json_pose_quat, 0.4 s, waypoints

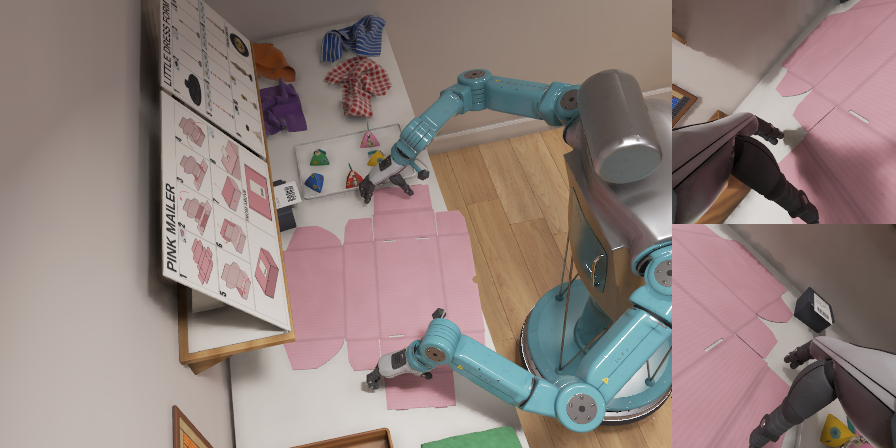R 583 -284 829, -10 2 -100, 98 -15 -10, 96, tips 15 -12 123, 21 106 124, 4 106 125. L 662 224 828, -11 2 -99, -98 15 11, 96, tips 15 12 123, 21 -106 124, 4 -106 125. Base. Camera 733 795 2213, 0 -59 -80, -98 16 -12
{"right": {"position": [0.583, -0.284, 0.829], "rotation": [0.038, -0.759, -0.649, 0.032], "gripper": 0.096, "thumb": [0.015, -0.012, 0.123], "index": [0.021, 0.106, 0.124], "middle": [0.004, 0.106, 0.125]}, "left": {"position": [0.662, 0.224, 0.828], "rotation": [0.035, 0.649, -0.759, -0.041], "gripper": 0.096, "thumb": [0.015, 0.012, 0.123], "index": [0.021, -0.106, 0.124], "middle": [0.004, -0.106, 0.125]}, "base": [0.000, 0.000, 0.000]}

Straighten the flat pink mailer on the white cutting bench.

{"right": {"position": [0.580, -0.284, 0.800], "rotation": [0.040, -0.759, -0.649, 0.032]}, "left": {"position": [0.658, 0.224, 0.799], "rotation": [0.035, 0.649, -0.759, -0.042]}}
